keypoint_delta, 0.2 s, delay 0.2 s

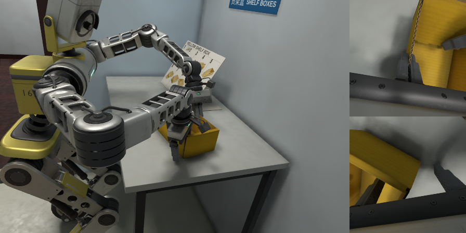R 74 443 642, 16 96 24, -37 28 -89, 102. L 142 414 777, 25 86 -44, -87 0 -49, 2. Base. Camera 1257, 5 46 89, 99 -11 0

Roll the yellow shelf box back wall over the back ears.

R523502501463517488530491475 L501502500502500502494500498 B500500500
